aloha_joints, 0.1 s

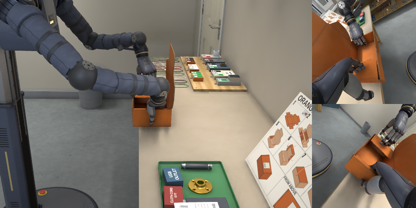R joints 51 28 -73 66 95 -60 -75, 524 -101 862, 2 -3 -100, -14 99 -3, 3, tips 18 51 119, 21 69 124, 4 68 123, -12 67 121, -28 70 110. L joints 25 33 -35 102 54 -75 -26, 477 143 934, -5 10 -99, -46 88 11, 72, tips 15 -3 125, 22 -90 126, 5 -91 125, -12 -91 122, -27 -91 108. Torso joints 835. Base. Camera 524 -1392 1505, 1 92 -40, 100 0 3
[0.428, 0.571, -0.605, 1.781, 0.948, -1.316, -0.454, 0.75, 0.015, -0.003, 0.125, 0.022, -0.090, 0.126, 0.005, -0.091, 0.125, -0.012, -0.091, 0.122, -0.027, -0.091, 0.108, 0.894, 0.487, -1.273, 1.154, 1.655, -1.049, -1.308, 0.03, 0.018, 0.051, 0.119, 0.021, 0.069, 0.124, 0.004, 0.068, 0.123, -0.012, 0.067, 0.121, -0.028, 0.070, 0.110, 0.835, 0.000, 0.000, 0.000]

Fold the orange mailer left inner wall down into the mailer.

[0.482, 0.566, -0.625, 1.687, 1.071, -1.323, -0.663, 0.77, 0.015, -0.004, 0.124, 0.022, -0.089, 0.126, 0.004, -0.094, 0.126, -0.012, -0.090, 0.122, -0.027, -0.092, 0.108, 0.886, 0.465, -1.285, 1.109, 1.643, -1.044, -1.321, 0.00, 0.021, 0.077, 0.102, 0.020, 0.050, 0.119, 0.004, 0.061, 0.121, -0.012, 0.063, 0.120, -0.028, 0.069, 0.110, 0.834, 0.000, 0.000, 0.000]
